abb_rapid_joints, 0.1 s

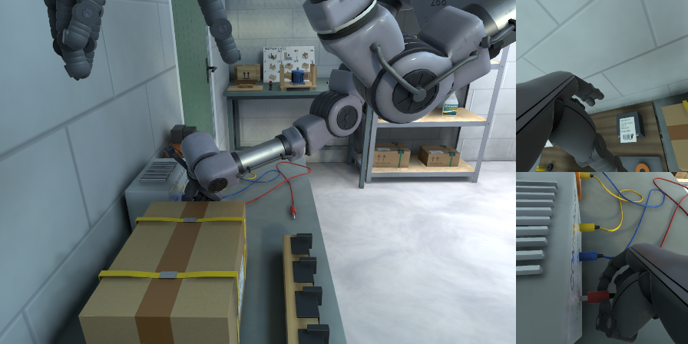R joints 20 -2 59 -31 -83 156, 514 -361 37, 48 -13 -87, -72 -63 -30, 0, tips 11 35 107, 22 56 109, 5 45 62, -12 43 55, -28 40 51. L joints 51 -20 97 -21 -110 -2, 601 156 473, 0 0 -100, -100 0 0, 96, tips 15 12 123, 26 -105 124, 5 -106 125, -16 -106 122, -40 -102 103. Torso joints 583. Base. Camera 640 465 498, -34 -85 -40, -93 38 -2
T_ROB_R: MoveAbsJ [20.0,-2.0,58.8,-31.1,-83.4,156.0], vmax, fine, tool0;
T_ROB_R: g_MoveTo 0.3;
T_ROB_R: Set_thumb [10.9,35.4,107.1];
T_ROB_R: Set_index [21.7,56.5,108.8];
T_ROB_R: Set_middle [5.0,45.0,62.2];
T_ROB_R: Set_ring [-11.8,43.1,55.2];
T_ROB_R: Set_little [-27.7,40.2,51.1];
T_ROB_L: MoveAbsJ [51.0,-19.9,96.9,-20.6,-110.4,-2.5], vmax, fine, tool0;
T_ROB_L: g_MoveTo 96.0;
T_ROB_L: Set_thumb [15.0,12.0,123.1];
T_ROB_L: Set_index [25.9,-105.4,124.4];
T_ROB_L: Set_middle [5.0,-106.2,125.3];
T_ROB_L: Set_ring [-16.1,-106.4,121.7];
T_ROB_L: Set_little [-39.7,-102.0,103.2];
Set_torso [583.0];
Set_base [0.0,0.0,0.0];

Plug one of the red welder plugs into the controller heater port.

T_ROB_R: MoveAbsJ [22.2,-1.5,56.2,-30.8,-82.4,156.1], vmax, fine, tool0;
T_ROB_R: g_MoveTo 0.0;
T_ROB_R: Set_thumb [17.9,53.4,97.9];
T_ROB_R: Set_index [20.2,38.9,97.3];
T_ROB_R: Set_middle [5.0,44.8,62.8];
T_ROB_R: Set_ring [-11.7,42.9,55.3];
T_ROB_R: Set_little [-27.5,39.9,50.5];
T_ROB_L: MoveAbsJ [51.3,-19.9,96.4,-20.5,-110.1,-2.2], vmax, fine, tool0;
Set_base [0.1,0.0,0.0];
